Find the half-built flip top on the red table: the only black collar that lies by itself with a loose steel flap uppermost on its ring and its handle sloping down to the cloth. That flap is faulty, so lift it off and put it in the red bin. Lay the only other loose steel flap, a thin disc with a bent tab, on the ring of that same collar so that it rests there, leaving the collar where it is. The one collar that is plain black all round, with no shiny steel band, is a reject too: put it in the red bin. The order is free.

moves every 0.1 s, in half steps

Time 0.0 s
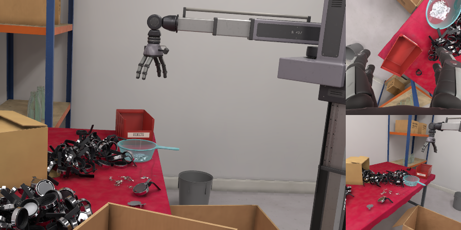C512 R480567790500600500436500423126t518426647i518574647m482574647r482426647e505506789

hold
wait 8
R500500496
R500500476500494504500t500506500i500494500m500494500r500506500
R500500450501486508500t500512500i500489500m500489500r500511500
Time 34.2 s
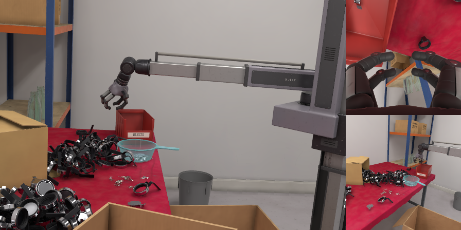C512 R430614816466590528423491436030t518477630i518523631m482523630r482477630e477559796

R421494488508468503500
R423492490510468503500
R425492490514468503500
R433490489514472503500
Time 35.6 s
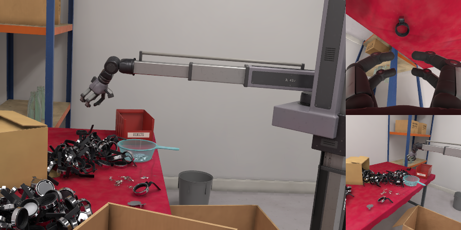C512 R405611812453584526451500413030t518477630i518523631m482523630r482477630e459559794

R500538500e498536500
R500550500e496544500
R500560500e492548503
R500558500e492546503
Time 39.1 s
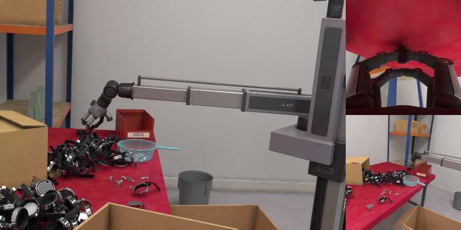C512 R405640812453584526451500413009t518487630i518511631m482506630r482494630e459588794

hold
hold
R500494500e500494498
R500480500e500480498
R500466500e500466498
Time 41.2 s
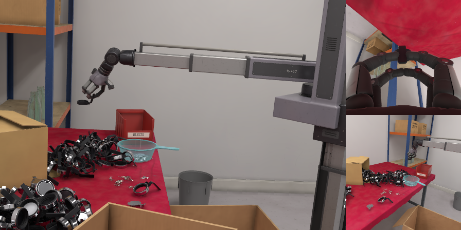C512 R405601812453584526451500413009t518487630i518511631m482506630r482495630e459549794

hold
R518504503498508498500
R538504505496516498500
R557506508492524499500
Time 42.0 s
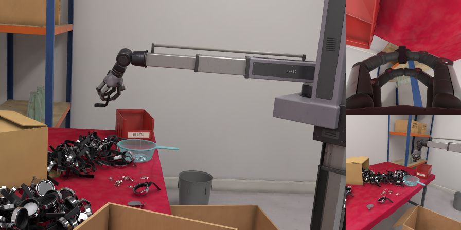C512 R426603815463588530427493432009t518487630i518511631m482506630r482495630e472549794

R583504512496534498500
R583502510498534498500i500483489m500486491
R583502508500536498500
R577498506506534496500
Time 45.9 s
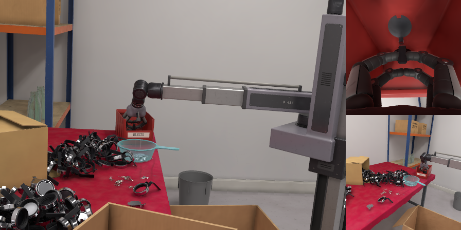C512 R460636819486585551404500473009t518487630i518511631m482506630r482495630e493584786

Rt500506497i500489494m500491495r500508495
Rt500501499i500498499m500498499r500502499
Rt500499500i500501500m500501500r500499500
Rt500498500i500502500m500502500r500498500
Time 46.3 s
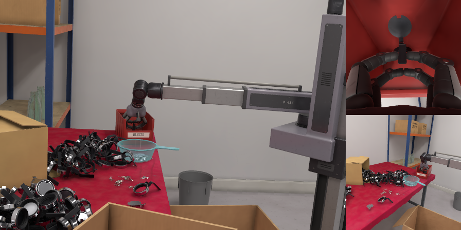C512 R460636819486585551404500473011t518485631i518513631m482507630r482493630e493584786

Rt500498500i500502500m500502500r500498500
Rt500498500i500502500m500503500r500497500
Rt500495499i500506499m500509500r500491500
Rt500496499i500504499m500509500r500490500
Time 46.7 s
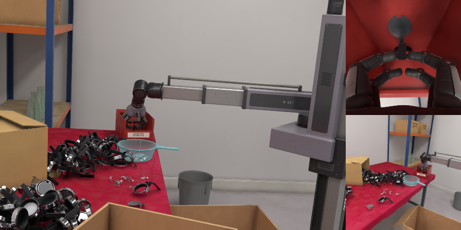C512 R460636819486585551404500473019t518481630i518516631m482512630r482488630e493584786

Rt500499500i500503500
hold
hold
Rt500501500
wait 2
R500498500
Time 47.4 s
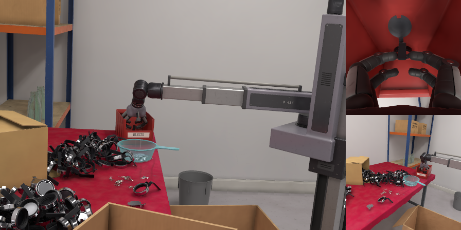C512 R460636819486585551404500473020t518482631i518518631m482517630r482482630e493584786

R500490500e498488500
R500474500e498472500
R500456500e500460498
R500444500e500454496
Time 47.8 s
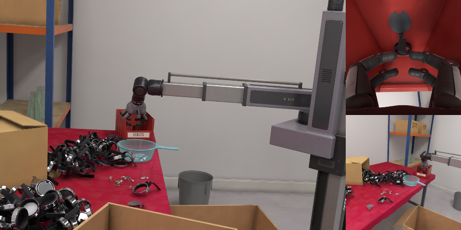C512 R460631819486585551404500473020t518482630i518518631m482517630r482482630e493579786

R500442500e502454494
R500442500e502454496
R500444500e500454498
R500448500e500456500
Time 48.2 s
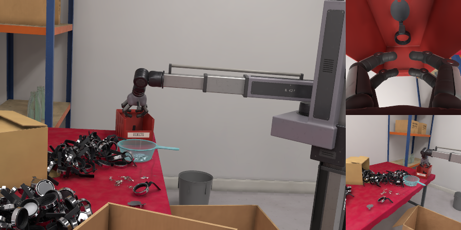C512 R460621819485584553404500473020t518482630i518518631m482517630r482482630e494569785

R500446500e500454500
R500450500e498454502
R500462500496500498500e496456506
R500480500e496476506
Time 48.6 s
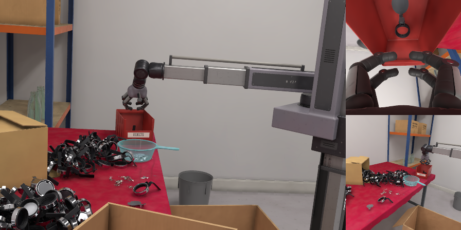C512 R460612819486584552404500473020t518482630i518518631m482517630r482482630e493560786

hold
hold
hold
hold
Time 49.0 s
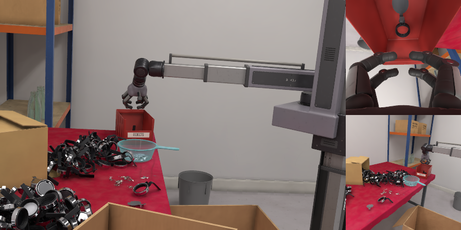C512 R460611819486585551404500473020t518482630i518518631m482517630r482482630e493559786

R502500476498498500500t500499500i500501500m500502501r500499501
R506502447496496502500
R510506415492492505500
R513512401486490507500r500499500
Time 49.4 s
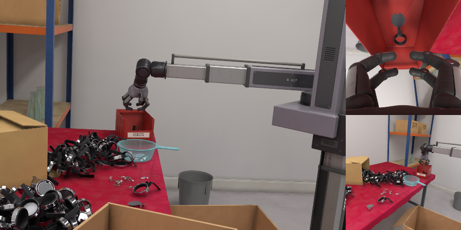C512 R461612806482587547405497470022t518481631i518519631m482519631r482481631e496559779

R512516391479488512500
R512516393473488514500
R512514395467490515500
R512512397465492515500
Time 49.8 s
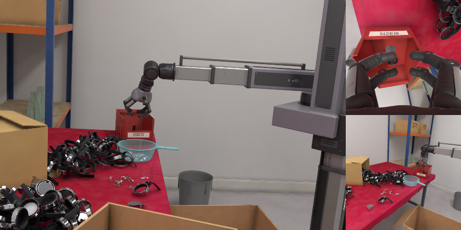C512 R463615783471592527408481465022t518481630i518519631m482519631r482481631e505559769

R512506395465492517500
R514500393465492517500
R514496395467492515500
R512494393471492512500
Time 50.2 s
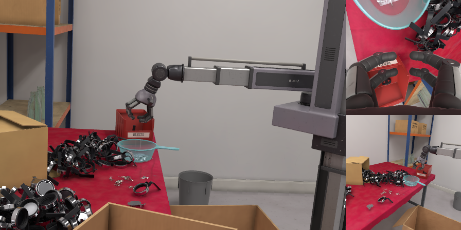C512 R466615760460591504413463467022t518481630i518519631m482519631r482481631e514559762

R512492389477492510500
R512494389482490507500
R510496393490490503500
R512498389494488500500
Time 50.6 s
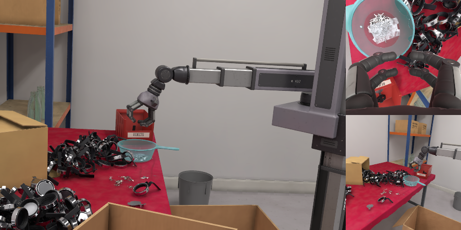C512 R468614737456589492417456465022t518481630i518519631m482519631r482481631e519559749

R512500387498488500500
R512500387498486500500
R510500387498486500500
R510498389498488500500
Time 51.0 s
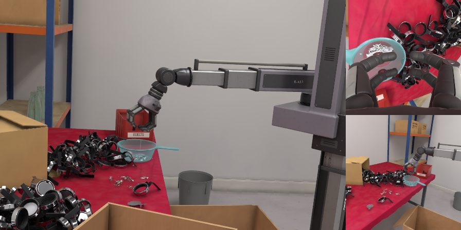C512 R470614716457589487420456459022t518481630i518519631m482519631r482481631e521559731

R512498387498488500500
R512498389496488500500
R512498389496488500500
R512498389498488500500
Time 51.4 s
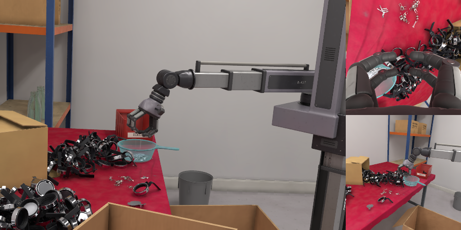C512 R473613689458589482425455453022t518481630i518519631m482519631r482481631e522559713

R512500387500488500500
R512502389502488500500
R512504389510488499500
R510508391518486497500
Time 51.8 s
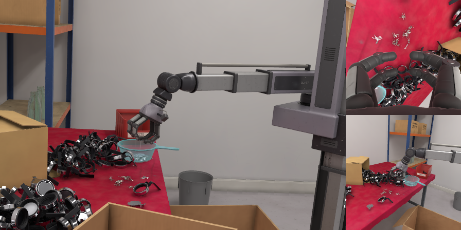C512 R476614666460590483429457444022t518481630i518519631m482519631r482481631e522559693

R510510387526486496500
R510510391532488496500
R512506391536488497500
R510502397536490499500
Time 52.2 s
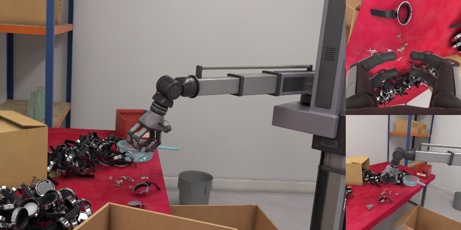C512 R478616644463593500434474430022t518481630i518519631m482519631r482481631e520559663

R510496397538492499500
R512492393538494499500
R514488387534496501500
R512486387530498502500
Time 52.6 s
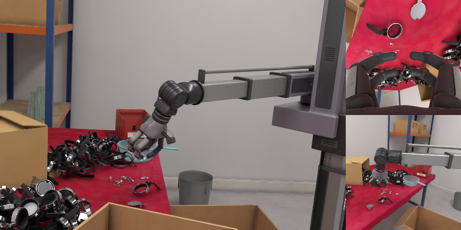C512 R481614622462590523437492423022t518481630i518519631m482519631r482481631e521559630

R510486399522498502500
R509490411516498501500
R507494437508498501500
R507498453
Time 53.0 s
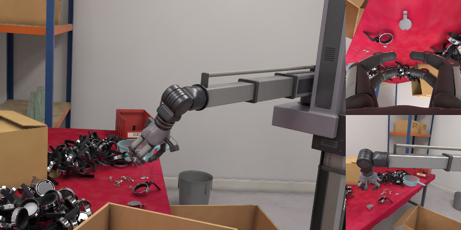C512 R483612605461586531438500422022t518481630i518519631m482519631r482481631e523559606

R502500476
hold
hold
hold
R496500504
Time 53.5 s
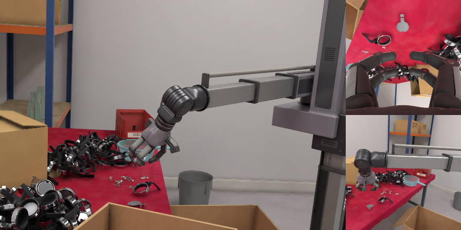C512 R483612603461587531438500422022t518481630i518519631m482519631r482481631e523559603

R490500507500498500500
R487500509
R487500509500498500500
hold
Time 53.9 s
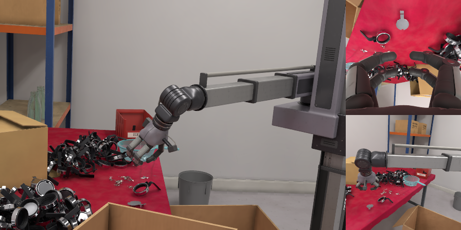C512 R481612605460587530439500421022t518481630i518519631m482519631r482481631e521559605

hold
hold
R500504500
R500512500e500512500
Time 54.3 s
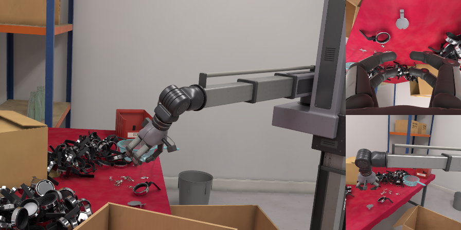C512 R480612605460587530439500421022t518481630i518519631m482519631r482481631e521559605

R500526500e500526500
R500540500e498538502
R500554500e496546502
R500560500e494546504
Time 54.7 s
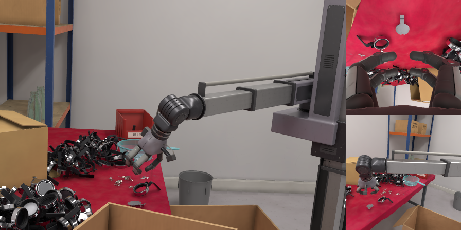C512 R480620605461587530439500421022t518481630i518519631m482519631r482481631e521566605

R498556500e494546502
R500556500e496546502
R500556500e498544502
R500554500e500546500
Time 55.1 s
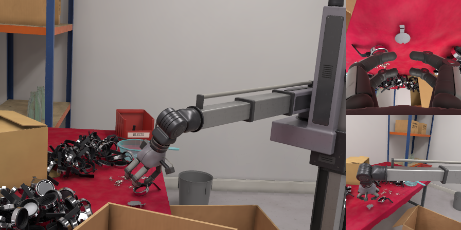C512 R480631605461587529439500421022t518481630i518519631m482519631r482481631e520576606

R500556500e498546500
R500554500e500544500
R500554500e500546500
R500554500e500546500
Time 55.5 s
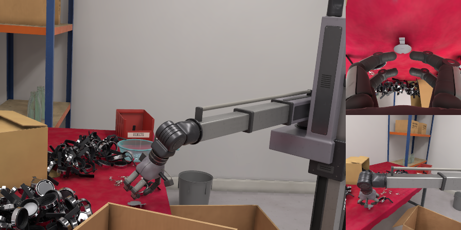C512 R480640605461587529439500421022t518481630i518519631m482519631r482481631e520586606

R500548500e502544498
R500538500e506542496
Re504524498
R500506500
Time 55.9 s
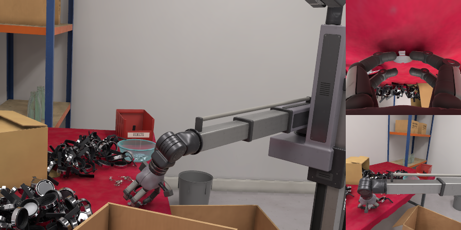C512 R480648605460586530439500421022t518481630i518519631m482519631r482481631e521594605

hold
R500500500
hold
Rt500501500i500499500m500499500r500501500
Rt500505500i500495500m500494500r500505500
hold
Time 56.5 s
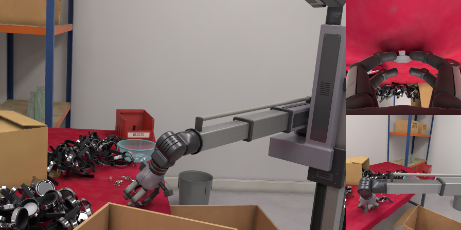C512 R480647605460586530439500421021t518481630i518519631m482519631r482481631e521594605

Rt500504500i500495500m500494500r500505500
Rt500503500i500495500m500494500r500505500
Rt500503500i500495500m500494500r500505500
Rt500503500i500495500m500494500r500505500
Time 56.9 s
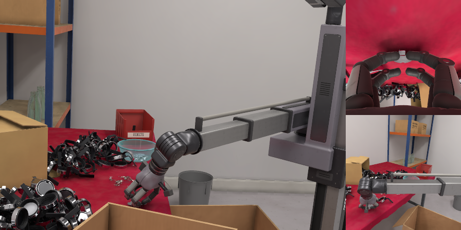C512 R480647605460586530439500421009t518487631i518512631m482511631r482488631e521594605

Rt500503500i500494500m500494500r500505500
Rt500499500i500499500r500505500
Ri500500499m500497499r500505500
Rt500502499i500496497m500497498r500503498
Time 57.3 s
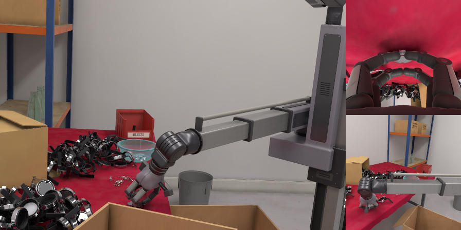C512 R480647605460587530439500421007t518487631i518510631m482506632r482492631e521594605

Rt500504498i500493496m500495496r500504496
hold
Rt500505498i500492497m500494497r500505497
Rt500504498i500493497
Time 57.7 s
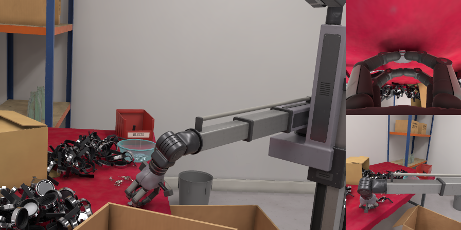C512 R480647605460587530439500421005t518488631i518510631m482505630r482493630e521594605

Rt500503499i500495498m500497499r500503499
Rr500502499
Ri500494497m500496498r500503498
R500496500t500504498i500493497m500496497r500504498
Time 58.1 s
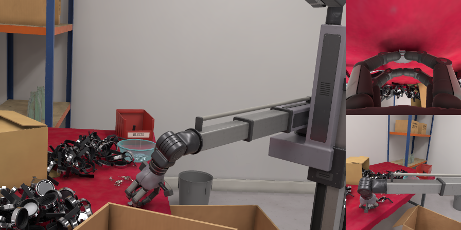C512 R480647605460587530439500421005t518488631i518510631m482505630r482493630e521594605

R500484500i500493496m500495497r500505497e500484500
R500466500i500493497r500504498e500468500
R500452500t500503499i500495498m500498499r500503499e502456498
R500442500e506452496
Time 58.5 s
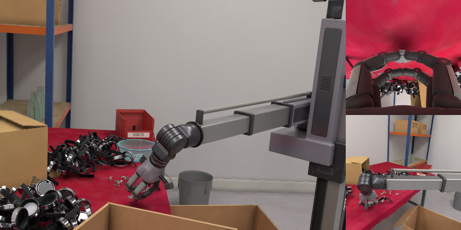C512 R480642605460586531439500421005t518488631i518509632m482505630r482493630e521589605

R500440500t500503498i500495497e506452496
R500444500e504454498
R500444500e502454500
R500444500e502454500
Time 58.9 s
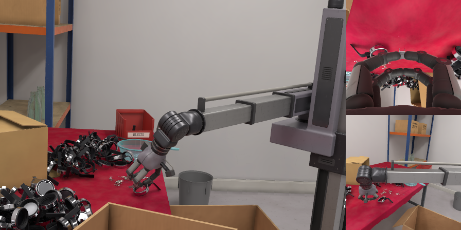C512 R480630605459585532439500421005t518488631i518509631m482505630r482493630e522578605

R500446500e500454500
R500450500e498454502
R500460500e494456504
R500478500e494474504
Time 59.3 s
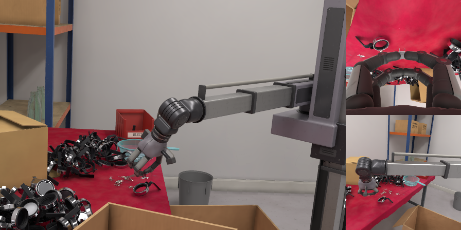C512 R480621605460586530439500421005t518488631i518509631m482505630r482493630e521569605

hold
hold
R498504504502492496500
R499506510501484492500
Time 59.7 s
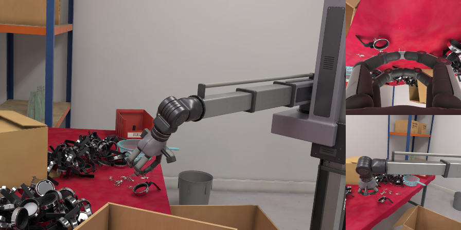C512 R480621605461587529442501419005t518488631i518509631m482505630r482493630e521568606

R499508516501476488500
R499510518501472486500
R499510518501468486500
R499510518499466486500
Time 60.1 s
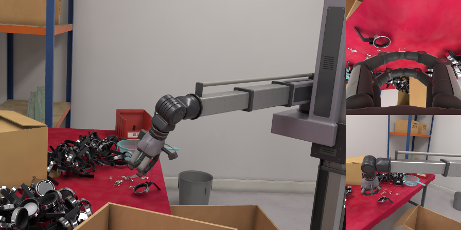C512 R480623609464591522461507408005t518488631i518509631m482505630r482493630e519568613

R500510520499466486500
R498508522499466486500
R500508520499466488500
R501508520499464490500
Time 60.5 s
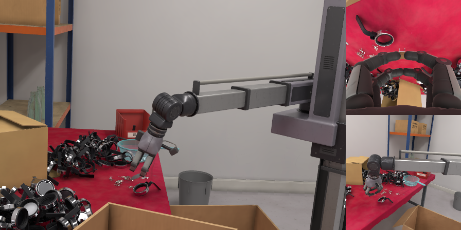C512 R480625613468594513485509401005t518488631i518509631m482505630r482493630e517567622

R501506520499464492500
R501506520497464492500
R501506518497464492500
R501504520497464492500
